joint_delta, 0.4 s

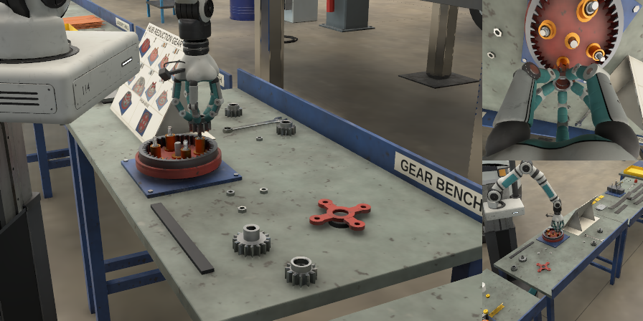R joints -74 44 105 0 30 -18, 203 497 137, 0 0 -100, -4 100 0, 30, tips 0 -22 145, 21 -7 145, 13 18 145, -14 19 145, -21 -7 145. Torso joints 864. Base. Camera 544 -899 584, -16 92 -37, 99 16 -2

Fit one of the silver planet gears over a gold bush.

R500547485500469501485t500509496i485506492m489489493r509487491l516506491 B500500500
